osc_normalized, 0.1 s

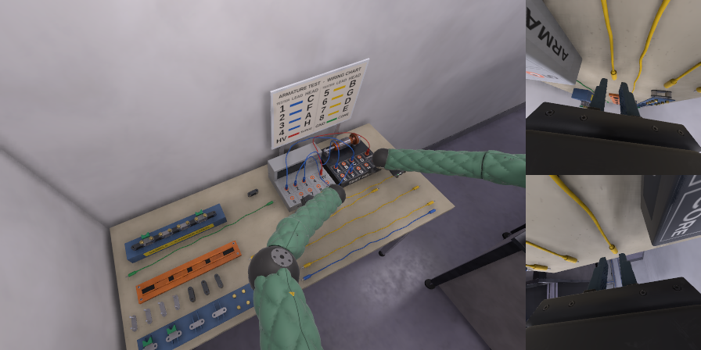R 732 -748 845, -16 -69 -71, 97 -23 0, 22. L 788 -178 845, 23 67 -71, -94 33 0, 22. Base. Camera 439 153 1867, 50 -27 -82, -53 -85 -4

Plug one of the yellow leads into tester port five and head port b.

[-0.004, -0.015, -0.015, 0.000, 0.000, 0.000, 0.61, 0.005, 0.014, -0.014, 0.000, 0.000, 0.000, 0.59, 0.000, 0.000, 0.000]
